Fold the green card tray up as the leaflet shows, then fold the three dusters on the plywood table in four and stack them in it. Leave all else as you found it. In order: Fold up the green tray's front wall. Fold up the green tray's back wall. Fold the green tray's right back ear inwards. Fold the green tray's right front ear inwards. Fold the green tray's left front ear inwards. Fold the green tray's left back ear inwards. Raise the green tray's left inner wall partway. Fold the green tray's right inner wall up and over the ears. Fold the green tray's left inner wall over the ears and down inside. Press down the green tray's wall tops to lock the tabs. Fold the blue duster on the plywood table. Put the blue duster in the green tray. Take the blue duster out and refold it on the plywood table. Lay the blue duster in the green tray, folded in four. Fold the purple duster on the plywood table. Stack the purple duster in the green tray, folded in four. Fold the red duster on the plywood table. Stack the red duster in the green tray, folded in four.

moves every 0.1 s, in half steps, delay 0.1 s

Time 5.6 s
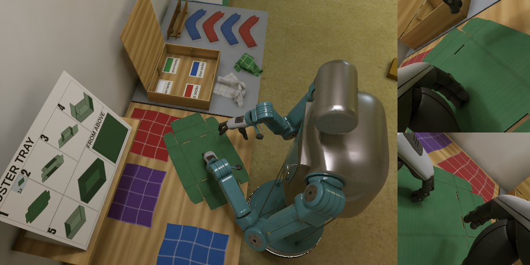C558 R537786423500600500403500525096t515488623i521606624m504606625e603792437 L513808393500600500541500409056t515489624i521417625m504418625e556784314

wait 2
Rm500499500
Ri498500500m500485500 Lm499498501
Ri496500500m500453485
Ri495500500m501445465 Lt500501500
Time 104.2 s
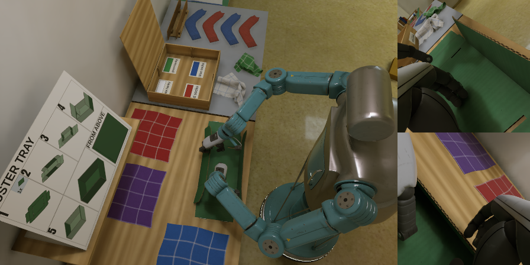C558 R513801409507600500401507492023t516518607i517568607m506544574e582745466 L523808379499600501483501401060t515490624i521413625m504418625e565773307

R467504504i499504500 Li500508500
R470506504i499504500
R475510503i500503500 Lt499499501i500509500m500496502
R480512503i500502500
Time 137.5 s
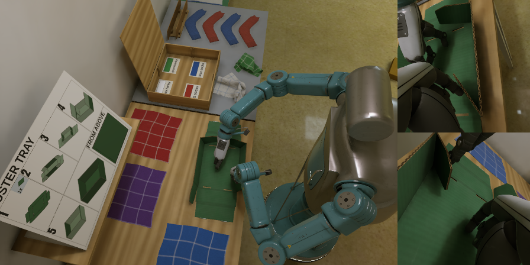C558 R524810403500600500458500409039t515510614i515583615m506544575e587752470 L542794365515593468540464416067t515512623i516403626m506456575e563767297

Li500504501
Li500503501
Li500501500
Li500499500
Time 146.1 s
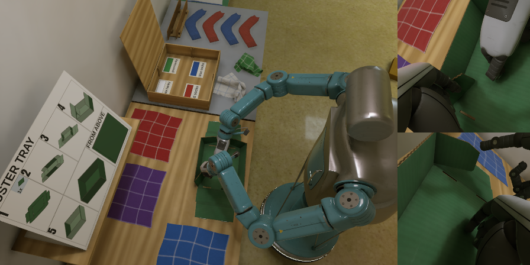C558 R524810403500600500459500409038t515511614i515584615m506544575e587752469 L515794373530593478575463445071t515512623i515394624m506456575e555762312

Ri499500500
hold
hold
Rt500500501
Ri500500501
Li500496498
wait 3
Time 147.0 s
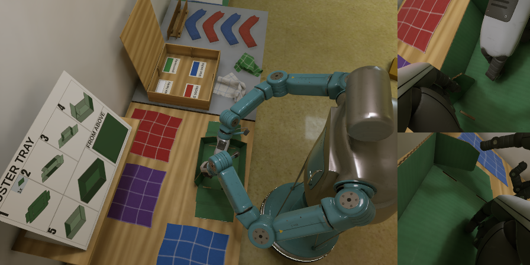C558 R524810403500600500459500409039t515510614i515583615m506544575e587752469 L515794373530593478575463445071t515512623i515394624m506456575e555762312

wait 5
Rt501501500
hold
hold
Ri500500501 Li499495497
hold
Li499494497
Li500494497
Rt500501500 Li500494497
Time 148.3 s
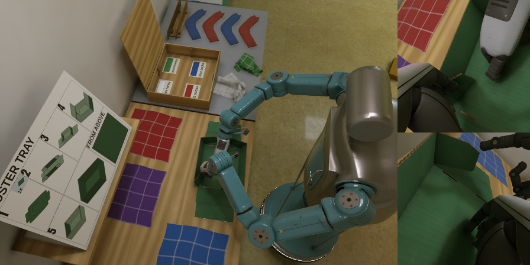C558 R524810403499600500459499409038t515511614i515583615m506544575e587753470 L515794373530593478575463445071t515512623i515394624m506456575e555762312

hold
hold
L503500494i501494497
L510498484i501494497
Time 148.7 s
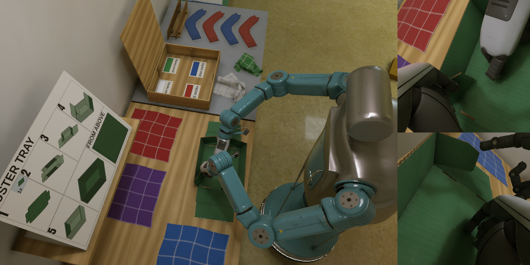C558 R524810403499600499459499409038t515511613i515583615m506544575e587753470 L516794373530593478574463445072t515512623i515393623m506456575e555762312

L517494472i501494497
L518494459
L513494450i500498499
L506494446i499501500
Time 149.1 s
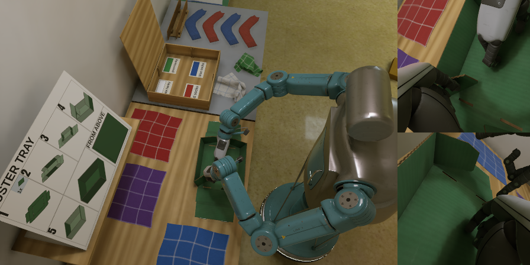C558 R524810403499600499459499409038t515511613i515583615m506544575e587753470 L519793368529593478575463445073t515512623i516391623m506456575e557763306

L494492449i499502501
L486492452
L487494467i500499500
L494498486
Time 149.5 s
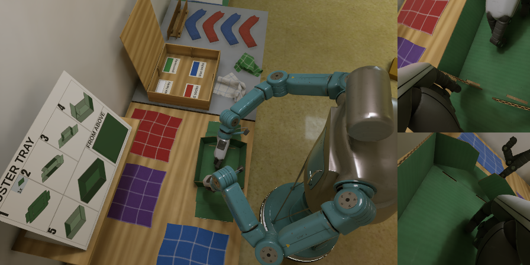C558 R524810403499600499459499409038t515511613i515583615m506544575e587753470 L518791356529593478575463445072t515512623i515394624m506456575e559763298

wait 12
Rt500500501
hold
hold
hold
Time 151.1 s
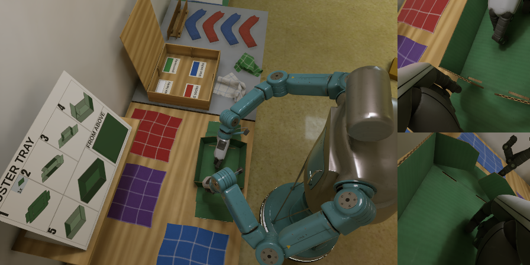C558 R524810403499600499459499409038t515511614i515583615m506544575e587753470 L518791355530593478575463445071t515512623i515396624m506456575e559762296

Ri500501500
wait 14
R501504501i500500501 L493478493t500489501i500506501e492484494
R503496503t499500500 L486460486t500485501i500512501
R503494500500496500500 L489466480503502503500t500484497i500512500
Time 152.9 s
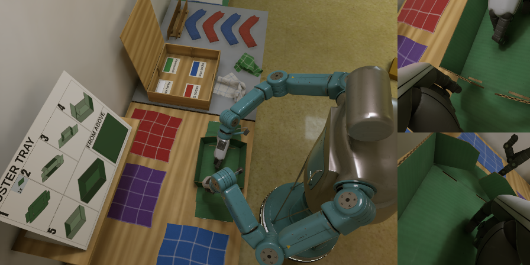C558 R524810403500600500459500409038t515511614i515584615m506544575e587752470 L517790355530593478574463445068t515510623i515397625m506456575e558761296

R507494496500490500500t500499500 L497484477507506507500t500487491i500508499
R520496486500482500500 L503496472511508511500t501487483i500508490
R531498477500478500500i500500499 L507502470511510514500t501491486i501512483
R542500472500478500500 L513506470511512514500i501510484
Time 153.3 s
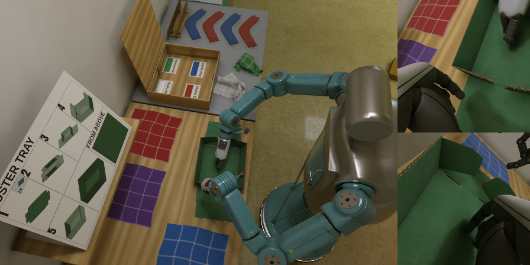C558 R526809402500600500465500406038t515510614i515583616m506544575e587752470 L516785350524595481574469440040t516489616i515412624m506456575e560759290

R548502472500478500500 L515506470513512513500t500496497i500502493
R548502474500476500500 L518508470514512514500i500503497
R545500477500478500500 L520508472514510514500t500496500i500503499m500500499
R538500482 L524508476513510513500t500499500i500501499
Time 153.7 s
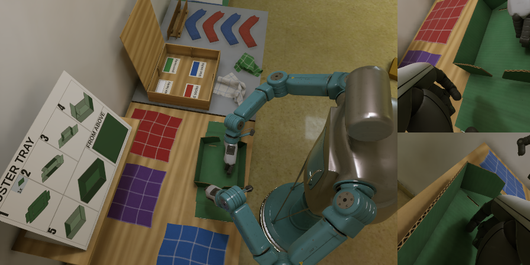C558 R535809396499600500481500402039t515510614i515583615m506544575e588754470 L518786344513599489571483432029t516483607i516422609m506456575e569760279

R533502487499496499500 L527508479513510513500i500501500
R530502490 L534508480514510514500
R528500491e504496510 L542508477516508513500
R530500490500502500500 L552508476517508511500
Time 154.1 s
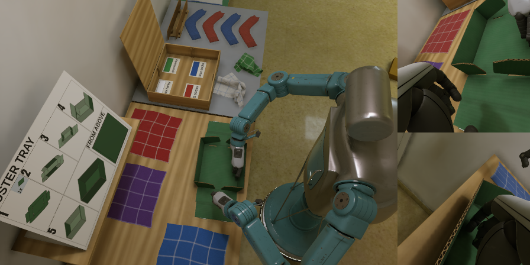C558 R543809393500600500487500401039t515510614i515583615m506544575e589755471 L523788339502600498567497426026t516481607i516424608m506456574e580759267

R530500490 L555510476517508511500
R528502491500504500500 L552510479514508511500e562426440
R523500494 L548510483511508508500e552430453
R521500493 L545510486513508507500e559472474
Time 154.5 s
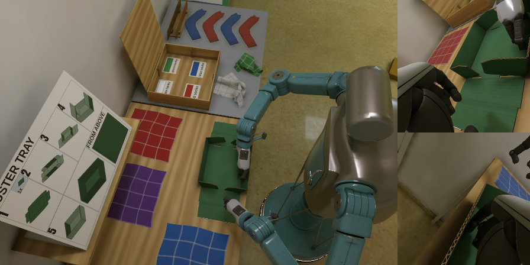C558 R549809390499600500485500401039t515510614i515583615m506544575e590755473 L534789335493599510562512423026t516482607i516425608m506456574e595748254

R524500493501502499500 L547514484514508508500e582516489
R528500491 L548518480514508511500e596536500
R527500493500502500500 L541518482516508513500e589530507
R525500491 L530522487516508513500
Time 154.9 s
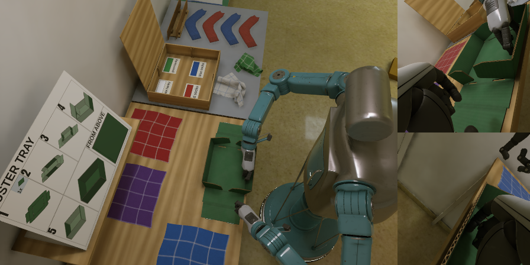C558 R554809389500600500484500401039t515510614i515583615m506544575e591755474 L544792332487597520556524421026t516482607i516425608m506456574e611748250

R525500491499504499500 L517528491514508511500
R525502491 L507536493516508510500
R524502493500502500500 L501546496516508510500
R521500493 L500548497516508510500
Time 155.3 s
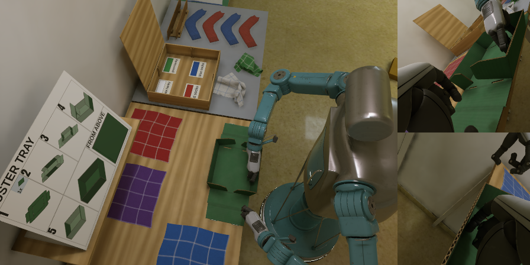C558 R559809387500600500482500402039t515510614i515583615m506544575e593757475 L548797330480593532549538421026t516482607i516425608m506456574e622750251

R513500496500502500500 L500530500
L500510500
hold
hold
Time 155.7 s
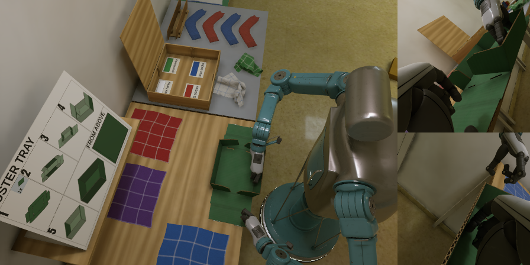C558 R562809386500600500481500402039t515510614i515583615m506544575e594757476 L547803330478589539544545423026t516482607i516425608m506456574e626757255

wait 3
L501500501
hold
hold
R484498513500506500500 L500510497501500501500
R470498524500510500500 L500520497503500503500
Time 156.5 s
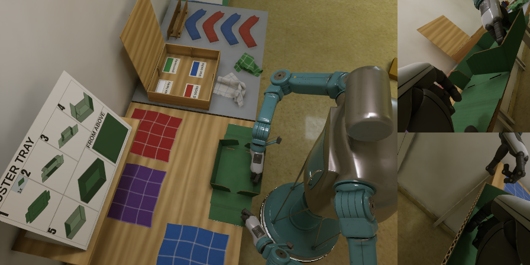C558 R562809386500600500481500402039t515510614i515583615m506544575e594757476 L548803330478589539544545422026t516482607i516425608m506456574e626757255

R465498527500514500500 L500526497506500503500
R468498524500514500500 L500526500
R472498523500514500500 L501528501
R476500521500514500500 L499528501501500501500
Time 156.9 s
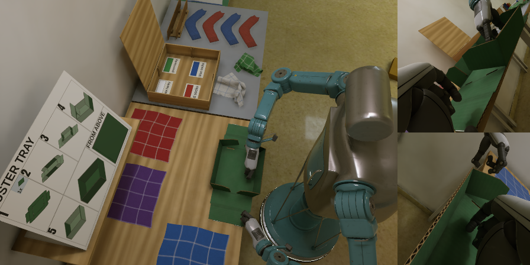C558 R556809391500600500472500404039t515510614i515583615m506544575e595756478 L548808330476588542543548424026t516482607i516425608m506456574e628762258

R479502521501512501500 L497524503
R480502520501508501500 L496518504
R484504516500506500500 L496510510e486500497
R490506510 L492502514e483496494
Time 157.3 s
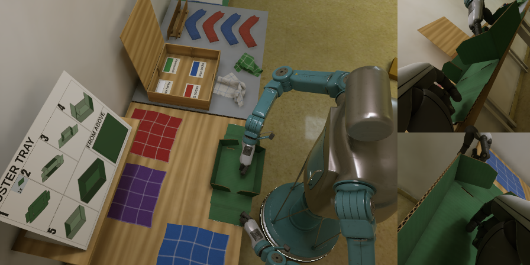C558 R552809395500600500464500407039t515510614i515583615m506544575e596756480 L547813330476587543543549424026t516482607i516425608m506456574e629766261

R494510506500502500500 L490500518e480500497
R497512503500502500500 L490500518e480504500
R501514501 L490500518e483504500
R503516500 L493498516e486502500
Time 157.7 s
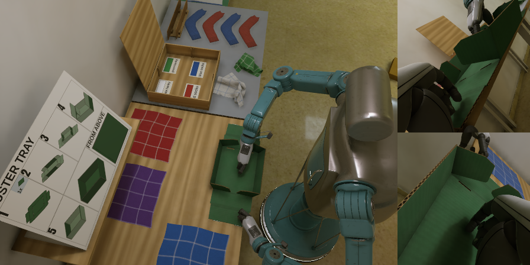C558 R549810397500600500462500407039t515510614i515583615m506544575e596756480 L546814334476587542543549424026t516482607i516425608m506456574e625766260

R503518500 L496496510e490500499
Ri500500501 L497492506e494496497
L496488501e494492494
L497484500e496490493
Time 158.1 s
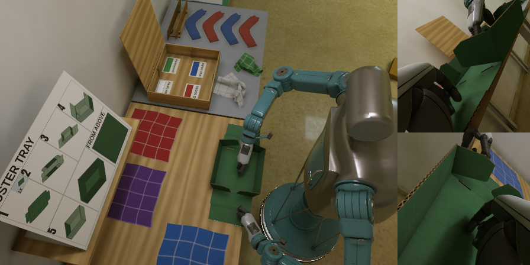C558 R549810397499600500462500408039t515510613i515583614m506544575e596756480 L545813336476587542543549424026t516482607i516425608m506456574e623766260

Rt500500501 L497484500e494490492
L494482503e491490492
L492482503499504499500e486490492
Rt500501502 L490480504499508499500
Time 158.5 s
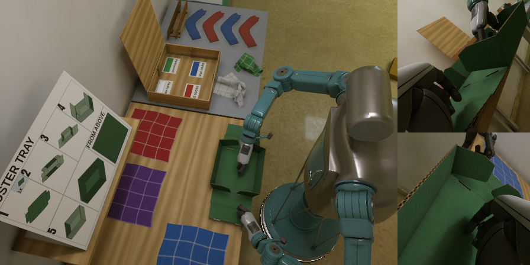C558 R549810397499600500462500408039t515510614i515583615m506544575e596756480 L544809337476587542543549424026t516482607i516425608m506456574e621763259

L490478507499510499500
Ri500501501 L490478510499510499500t499499499
L493484507
hold
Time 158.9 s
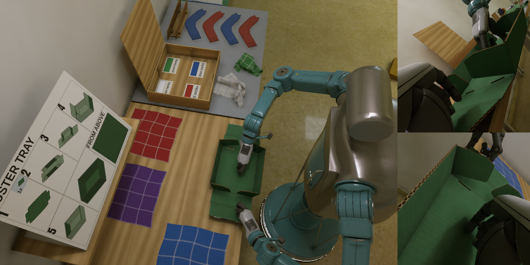C558 R549810397499600500461500408039t515510614i515583615m506544575e596756480 L542805338479588543538547421027t516482607i516425608m506456574e616762257

Rt501502501 Lt500499499
Lt501499500
Ri500502501
L497494503499502499500
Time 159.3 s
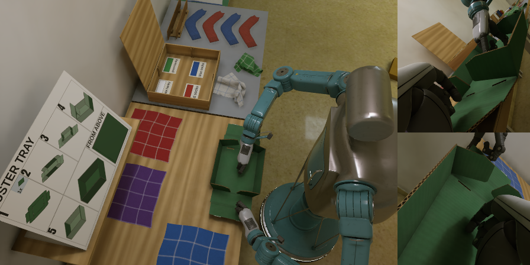C558 R549810397499600500462500408039t515510614i515583615m506544575e596756480 L542804338480588543538547421026t516481606i516425608m506456574e616761257

L499484507496506499500
L499474513494510497500
L499468518494510497500t499499499
Ri500502501 L499464521494512497500
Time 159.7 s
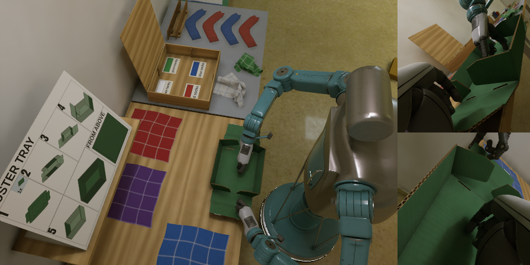C558 R549810397499600500462500408039t515510614i515583615m506544575e596756480 L542802339481589542536546419026t517482607i516425608m506456574e612759256

L500464525494514497500
L500464528494514497500
L500466531494514497500
Rt500502502 L500468534493514499500
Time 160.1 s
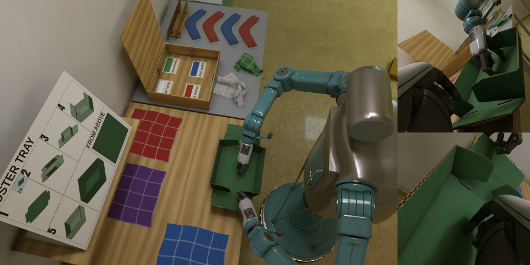C558 R549810397499600500462500408039t515510614i515583615m506544575e596756480 L543794345487591539528541413026t516481606i516425608m506456574e604755255

Ri500503501 L501470535493514499500
L501474538493514499500
L503478542493514499500
Rt501502501 L503480542494514497500
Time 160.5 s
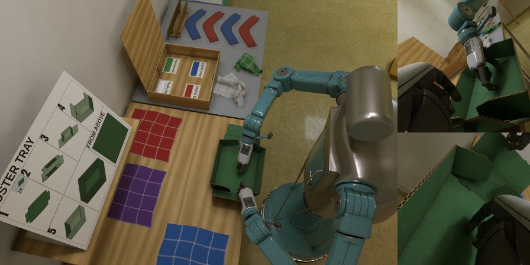C558 R549810397499600500461500408039t515510614i515583615m506544575e596756480 L544787352492593535519536409026t516481606i516425608m506456574e595756258

L504484541494514497500
L503490540493512499500t501500500
Ri500503500 L504492538494512500500
L503494534496510499500
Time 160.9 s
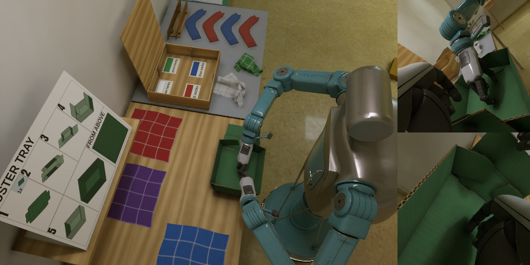C558 R549810397499600500462500408039t515510614i515583615m506544575e596756480 L545784360496595532511532406026t516481606i516425608m506456574e586761265

L503496531496508499500t501500500
L501500527497508500500t501500500
R503518500 L500500520497506500500t501500500
L500500511t501500500
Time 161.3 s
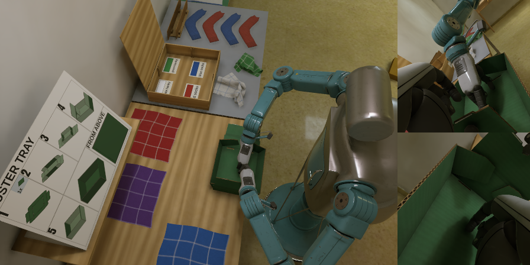C558 R549810397499600500462500408039t515510614i515584615m506544575e596756480 L546783367499596528504528404026t518482606i516425608m506456574e580764272

L500502506500502500500
hold
hold
hold
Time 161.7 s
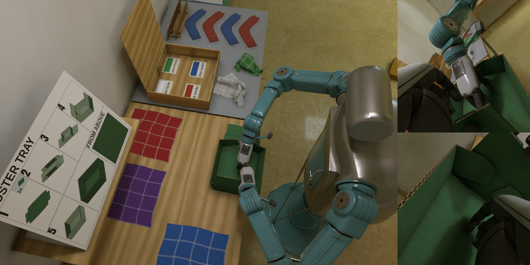C558 R549810397499600500462500408039t515510614i515584615m506544575e596756480 L546783369499596528502528404026t518482606i516425608m506456574e578765273

Rt500502501i499502501
hold
L497502500t499500500
hold
Ri500502501
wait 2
L494502489
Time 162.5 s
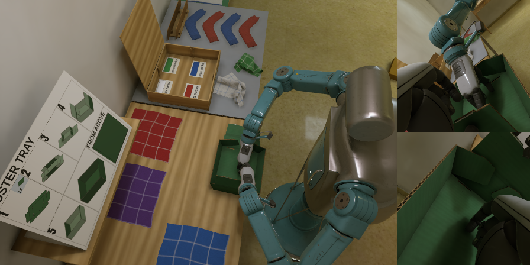C558 R549810397499600500462500408039t515510614i515583615m506544575e596756480 L546783369499596528502528404026t518482606i516425608m506456574e578765273

L493504476
L490506462t501500500
L489508452
L486510446
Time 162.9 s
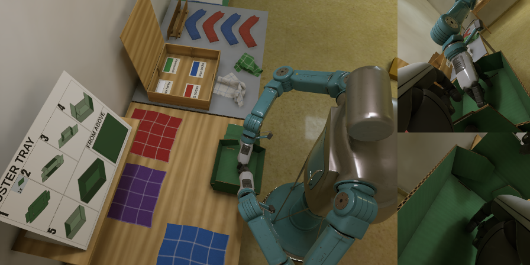C558 R549810397499600500462500408039t515510614i515583615m506544575e596756480 L545784363499596528502528404026t518482606i516425608m506456574e580762270

L486510443
Rt501503501 L486506443t500499500
L487502448t499499500
L490492462t498500500
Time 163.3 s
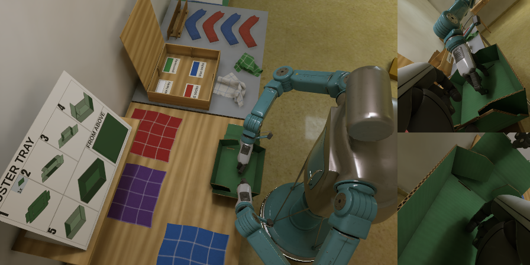C558 R549810397499600500462500408039t515510614i515583615m506544575e596756480 L542785351499596528502528404026t518482606i516425608m506456574e586757262

L493486473
L496488487t499500500
hold
L497500500
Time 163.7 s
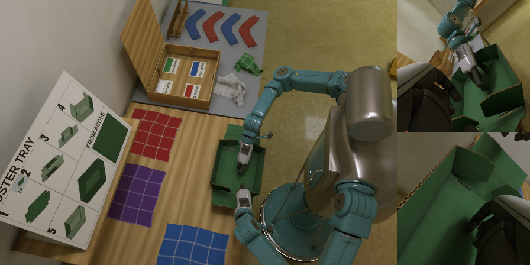C558 R549810397499600500462500408039t515510614i515583615m506544575e596756480 L541783346499596528502528404026t516482606i516425608m506456574e588753259

hold
hold
R501484501
R501450501e492474511
R501424501496502501500t501500500i500499500e493462518
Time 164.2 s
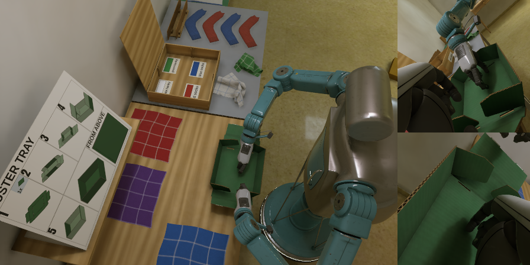C558 R549808397500600500462500408038t516512615i515585616m506544575e596756480 L541783346499596528502528404026t516481606i516425608m506456574e588753259

R507418510494506503500t499498499i500498499 L501498504
R513418524492510503500t499498499 L506494528493498499500
R517426540490512504500 L510488552487496499500
R523450551489516506500t500499500 L511486565483494500500
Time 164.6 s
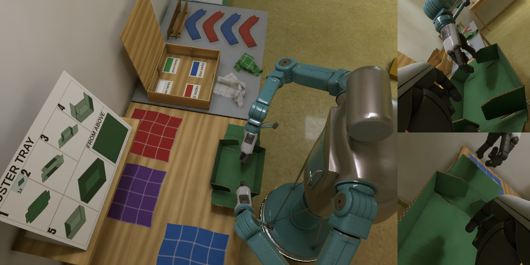C558 R551791401497600496457495410038t515511614i515583615m506544575e597748486 L542782350499597524503524403026t516481606i516425608m506456574e586753260

R526474557489518506500 L513492566483494500500
R528492562487518507500 L511502568484496499500
R531498571486518509500 L510512569486496497500
R536502578486520509500 L510520569487496499500
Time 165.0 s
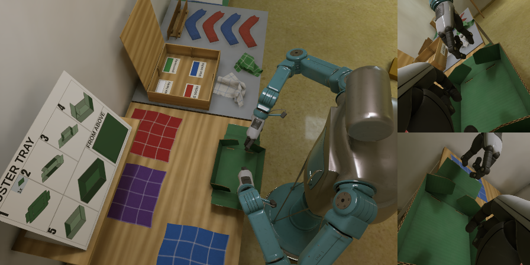C558 R557785413491599487446484417038t515511614i515583615m506544575e610746498 L544781363499599513507513401026t516481606i516425608m506456574e575759271

R537502579487520510500 L510528564486498500500
R535502575487520510500 L509536551487498501500
R533504569487520510500 L506542540490498499500
R531516562486520511500 L504552527493498499500
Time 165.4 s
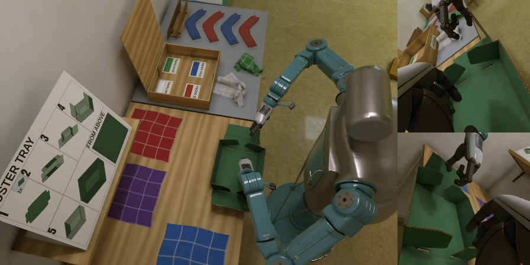C558 R564785429481596480436472428038t515510614i515583615m506544575e634741508 L546788375499600503509503400026t516481606i516425608m506456574e568765285

R530528555486520514500 L503562517
R526542545487518513500 L503558508499500501500
R523550537489514511500 L501546504
R518552530490512510500 L500538503
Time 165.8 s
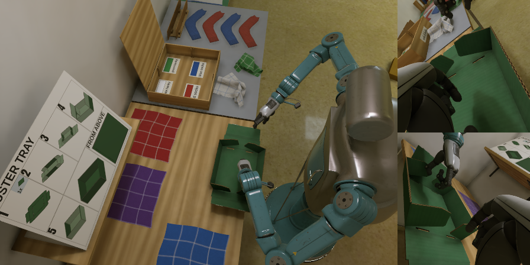C558 R570792439469591474430460441038t515510614i515583615m506544575e651735511 L547799379500600500510500400026t516481606i516425608m506456574e569770289

R514544520492510509500 L500536500
R510538510493508507500 L500534500
R507534507497508506500 L501534499
R504528504 L500532500
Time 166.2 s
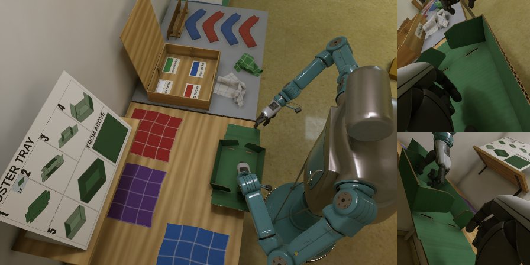C558 R572800443461588471429452448038t515510614i515583615m506544575e659740509 L547807379500600500510500400026t516481606i516425608m506456574e572772289

R501518501 L500530500
R499508499500500500500 L500526500
L500520500
R500502500 L500514500
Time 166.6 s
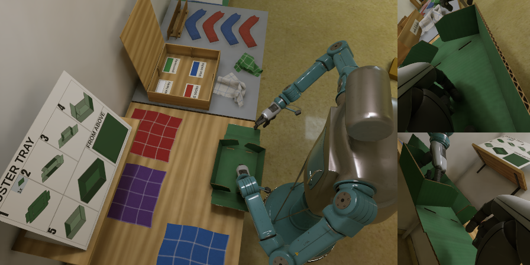C558 R572803443460587472429451449038t515510614i515583615m506544575e661744508 L547813379500600501510501400026t516481606i516425607m506456574e574774289

L500514497
L500516497
hold
hold
Li500499501
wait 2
R496500501 Lt500501501
Li499499502
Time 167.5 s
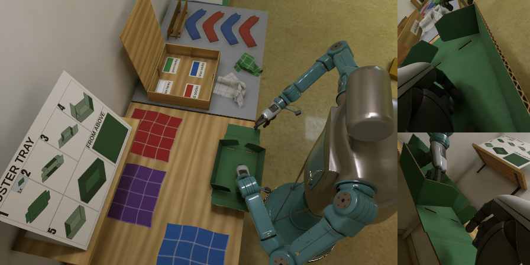C558 R572804443460587472429451449038t515510614i515583615m506544575e661744508 L547813379499600501510501400025t516481606i517425607m506456574e574774289

R499500501
Lt499501501
hold
R500504500t501505493i501495493 Li499498502
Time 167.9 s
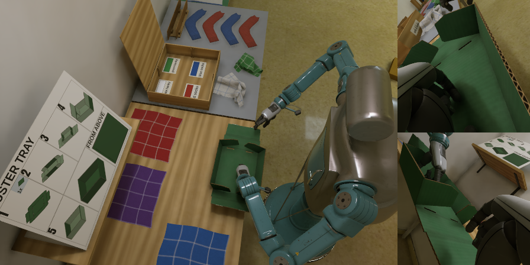C558 R572803444460587472429451449038t515510614i515583615m506544575e661744508 L547813379499600501509501400026t516482606i516425607m506456574e574774289

R500508500 L500520497
R501510499i501496494
R501514499t500503497i500497498 L500522497
R500518500t500502500i500499500m500500499 Li499497502
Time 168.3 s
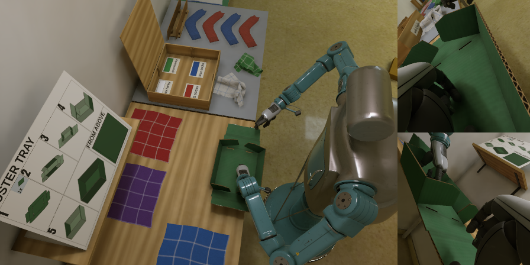C558 R573805443460587472429451449031t516515608i516578608m506544575e661745507 L547813379499600501510501400026t516482606i516426607m506456574e574774289

R497524500t500507498i501494498m500500497
R497528500t500501500i500499500m500500499
R496532499m500500501
R496528499t500498500
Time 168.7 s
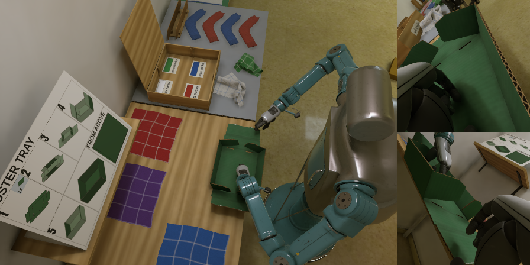C558 R573808443460587472429451449025t516520606i516574607m506544573e661748506 L547813379499600501510501400026t516482606i516425607m506456574e574774289

R493520499
R490510496 Li499496502
R484504493
R482502490 Li499496503
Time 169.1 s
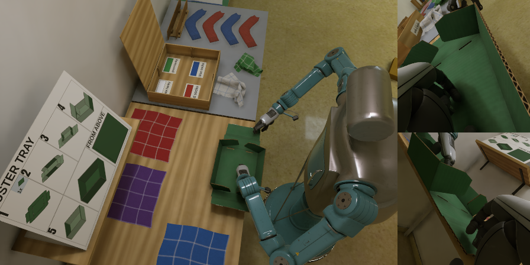C558 R572814443460587472429451449027t516518606i516575608m506544574e660751505 L547813379499600501510501400026t516482606i516425607m506456574e574774289

R477500489
R476500487
R479500487
R484500493 Li499495503
